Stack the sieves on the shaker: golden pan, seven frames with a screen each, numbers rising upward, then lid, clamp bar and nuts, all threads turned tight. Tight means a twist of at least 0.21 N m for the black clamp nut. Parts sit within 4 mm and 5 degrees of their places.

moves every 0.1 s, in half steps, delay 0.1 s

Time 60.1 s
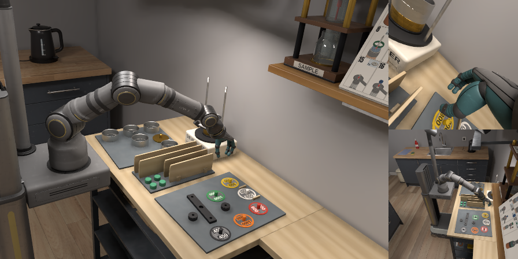C526 R550680567500600501584500554032t513517604i520561605m506562605e461602527

R544566431
R528554455
R513534481
hold
hold
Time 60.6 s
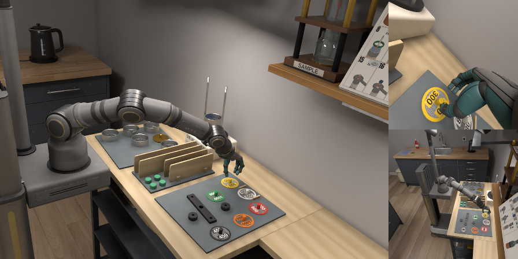C526 R558692555500600501585500553032t513517604i520561605m505562605e467614521

R500500500498502501500
hold
hold
R500498500500500500500
R498506501t500505500i500496500m500495500
R497518500
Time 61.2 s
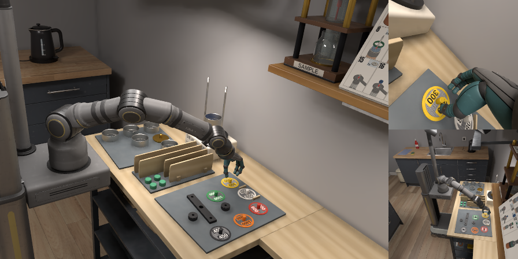C526 R558692555500600500585500552032t513517604i520561605m505562605e467615522

R497530500t500505500i500496500m500495500
R497538500t500504500i500496500m500495500
R498534501t500504500i500496500m500495500
Rt500504500i500496500m500494500
Rt500504500i500495500m500494500
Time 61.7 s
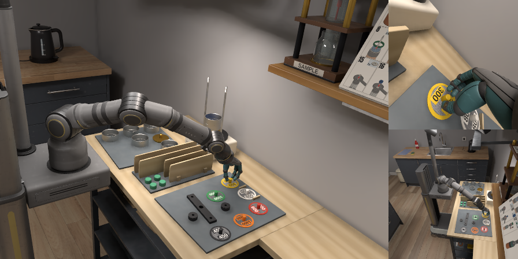C526 R557698555500600500585500552018t513524604i520555605m505554606e468617521

Rt500504500i500495500m500494500
Rt500504500i500495500m500494500
Rt500504500i500495500m500494499
Rt500499500i500495500m500499499
Rt500501500i500497500m500498499
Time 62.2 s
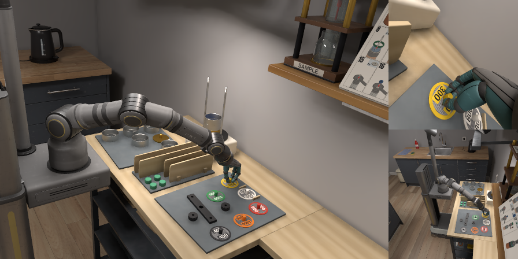C526 R557699555500600500585500552007t513528605i520548606m505546606e468618521

R500500500t500506498i499499499m500497498
Rt501511497i499498498m500495498
R500492500
R501476502t500509498i499497499
R495452512t500508498i499496499
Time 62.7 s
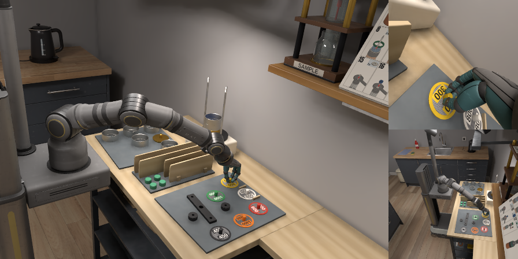C526 R557698555500600500585500552005t513529604i520548605m506546605e468618521

R486426533500498500500
R477408556
R470400573500498500500
R462402585500498500500
R455408593500496500500e464438538
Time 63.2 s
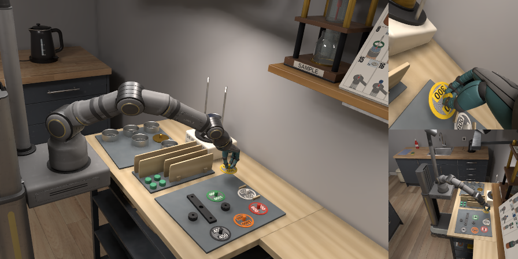C526 R554684563500600500585500553004t514530605i520548605m506546606e464608525

R448418599m499495498e463444539
R440430603500496500500t500509497i499495498
R437436605
R434440608500496500500
R437442608t499508497
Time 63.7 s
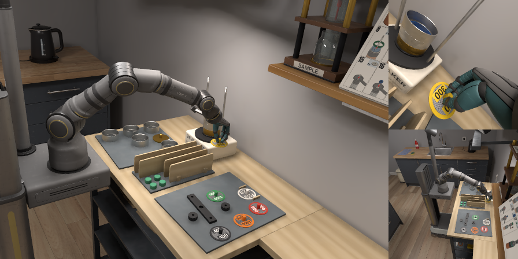C526 R544667583500600500583500555004t514530605i520548605m505545605e456596534

R441442610500496500500
R456446616i499496499m500496499
R480452622
R510464620501500502500
R535480612
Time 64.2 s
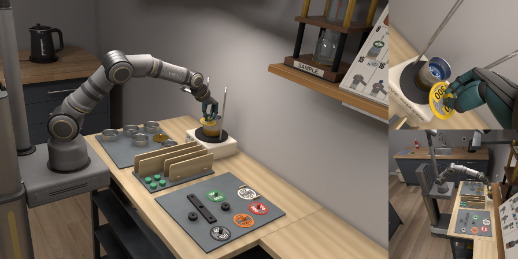C526 R533656607500600500582500557004t513530604i520548605m505545606e451591545

R541500586500502500500
R531516555i499495498m500495497
R518520524t500509497
R506514508
Rt500510497
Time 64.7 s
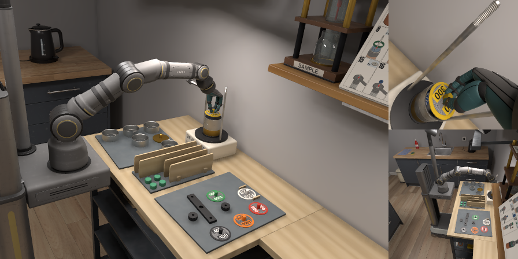C526 R539656624500600500583501556004t513529604i520547605m506545606e458604558

hold
hold
hold
R503504497
R503508497
R503518497
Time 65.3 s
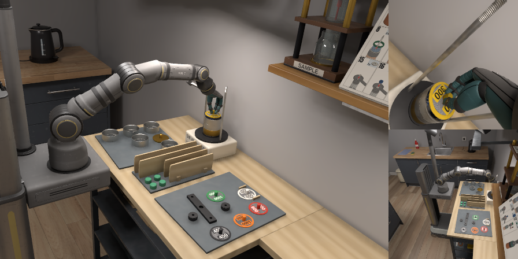C526 R539657624500600500583500556004t513530604i520547605m506545606e458604558

R502526499
R502530499
R502530499
R502526499
R503520500
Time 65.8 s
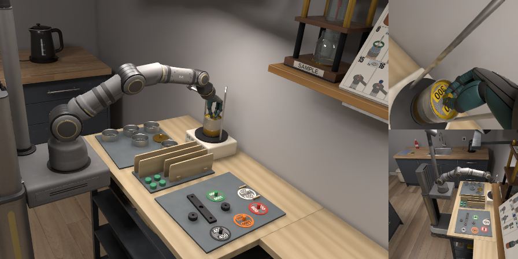C526 R540662624500600500583500556004t513530604i520547605m506545606e459605558

R503514500
R500506500
hold
hold
hold
Rt500505498i500498499m500498499
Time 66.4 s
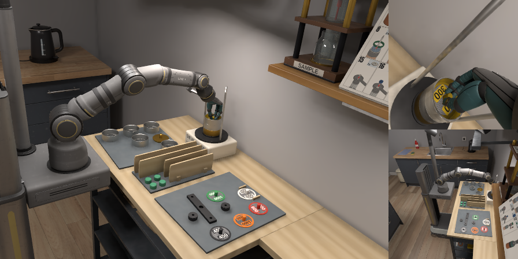C526 R540664624500600500583500556005t513529604i520548605m506545605e459606558

R502498499t499500500i500499500m500499500
Rt500499500i500501500m500501500
Rt500499500i500502500m500502500
R500494500t500498500i500503500m500503500
R500488500t500497500i500503500m500503500
R500474500t500492500i500508500m500511500
R499462498t500488500i500513500m500516500
R488456495t500484500i500517500m500519500
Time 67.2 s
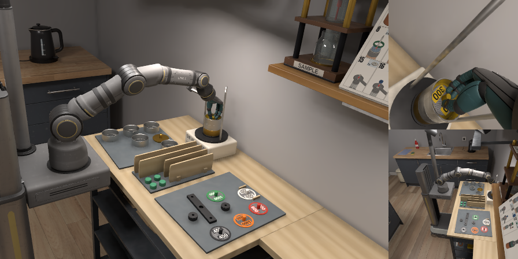C526 R540663624500600500583500556015t513524605i520553605m506550606e459606558

R469458492500498500500t500482500i500518500m500518500
R436474483500494500500t500481500i500518500m500518500
R404492479500492500500t500482499i500518499m500518499
R378510480500488500500t500485498m500516499
R366522485500486500500
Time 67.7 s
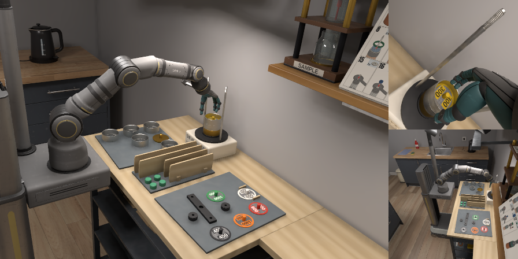C526 R531656622500600500581500558069t513498605i520580606m506579606e453596554

R364532494500484503500i500503500
R364536503500484503500i500503500
R365538507500484503500
R364538510498482501500
R364540510498482501500
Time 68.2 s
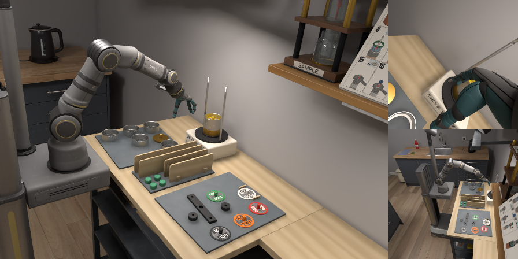C526 R504662621501600501575499566081t513489603i520589604m506589605e437583549

R366540511498482501500i500501500
R366538511500482503500
R366538511501482502500
R366538511501482502500
R366538511500482500500
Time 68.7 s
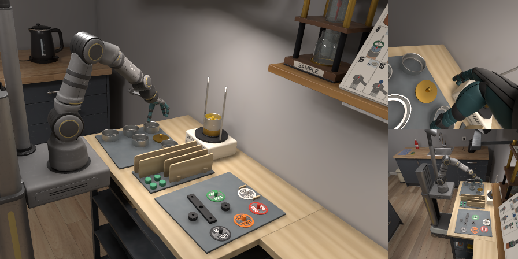C526 R475670624500600500566500575081t513489603i520589604m506589605e424578549

R366538511498482501500
R366538511498482501500
R366540511500484503500
R367540513501484502500e476500515
R371546512501484502500
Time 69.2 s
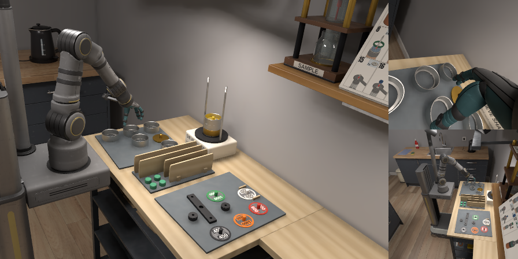C526 R447678626500600500556500583081t513489603i520589604m506589605e414577551

R384548512501484502500
R413548508501488502500
R447542506
R476528502
hold
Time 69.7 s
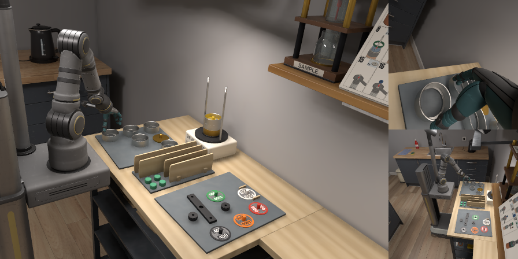C526 R426688629500600500547500588081t513489603i520589604m506589605e413578557

hold
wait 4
R504500499
hold
hold
hold
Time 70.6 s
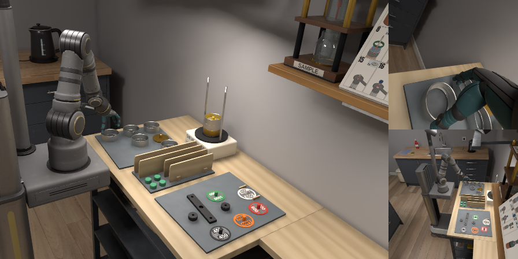C526 R425690629500600500547500588081t513489603i520589604m506589605e413579559

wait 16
R503514500500498500500
R503528500
R503540500
R503542500
R500530500
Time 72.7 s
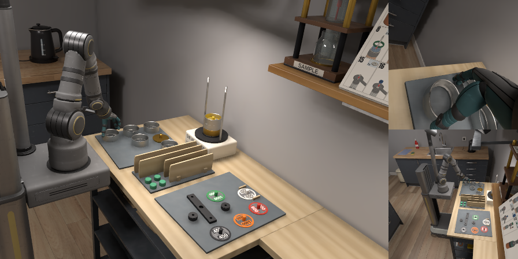C526 R425694629500600500547500589081t513489603i520589604m506589605e415580562

R502516499
hold
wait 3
Rt500508501i500494501m499496500
Rt500510501i500492501m499494500
Ri500493501
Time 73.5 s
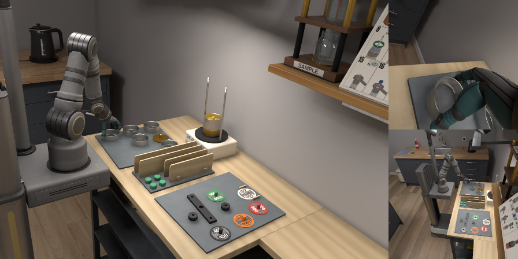C526 R425697629500600500546500589081t513491604i520588605m506588605e417582565

Rt500502500i499500500m500494500
Ri500501500m500494500
Rt500503500i500498500m500499500
Rt500512501i500493501m500497500
Rt500521501i499490502m500493501
R502496499t500525500i499488502m500489500
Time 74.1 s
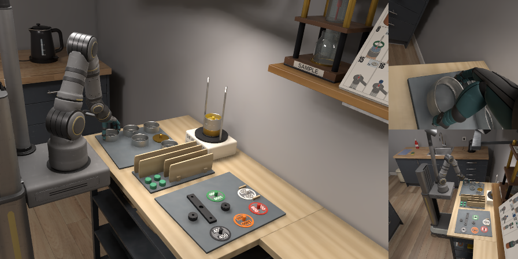C526 R425697629500600500546500589072t513498604i520583605m505583605e417582565

R502482499
R504466499i499487502m500488500
R517448499500502500500
R539438496500506500500i499487501
R573436493500510500500
